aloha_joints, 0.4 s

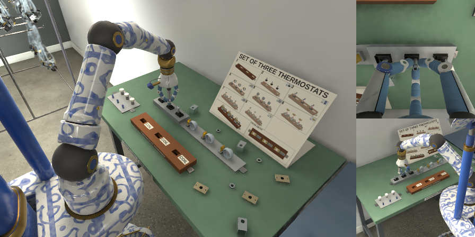R joints -47 40 -13 83 10 57 -40, 483 330 912, 0 1 -100, 33 94 1, 12, tips 0 -14 146, 12 7 145, -12 7 145. Torso joints 513. Base. Camera 124 -490 1559, 34 68 -65, 89 -46 -2
[-0.814, 0.704, -0.232, 1.453, 0.183, 0.997, -0.693, 0.09, 0.000, -0.014, 0.146, 0.012, 0.007, 0.145, -0.012, 0.007, 0.145, 0.513, 0.000, 0.000, 0.000]

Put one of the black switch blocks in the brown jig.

[-0.812, 0.706, -0.231, 1.457, 0.184, 0.990, -0.695, 0.07, 0.000, -0.013, 0.146, 0.010, 0.006, 0.146, -0.010, 0.006, 0.146, 0.513, 0.000, 0.000, 0.000]
